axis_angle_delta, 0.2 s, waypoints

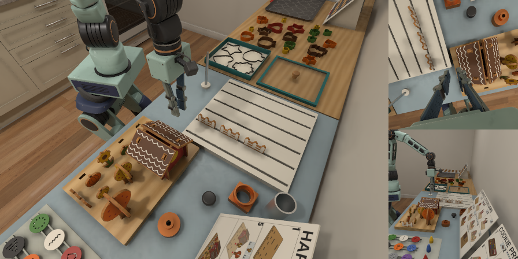R 380 -233 182, 8 -4 -100, -38 -92 0, 22. Base. Camera 512 -628 609, -12 60 -79, 98 21 0

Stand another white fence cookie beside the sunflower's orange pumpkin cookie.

position: 5.0 5.2 -2.0; rotation: 0.53 0.85 0.00 2.1; gripper: 2.1
base: 0.0 0.0 0.0
